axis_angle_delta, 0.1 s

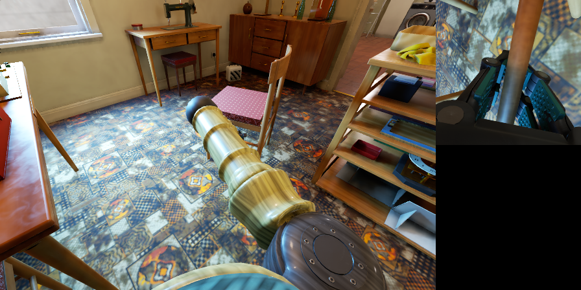R 702 -901 253, -1 -60 -80, -17 79 -59, 13. Base. Head -46 40. Camera 111 -63 1079, 53 -55 -64, -72 -70 0

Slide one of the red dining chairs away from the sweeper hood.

position: 0.5 -3.5 0.8; rotation: 0.36 -0.71 -0.60 1.2; gripper: 0.0
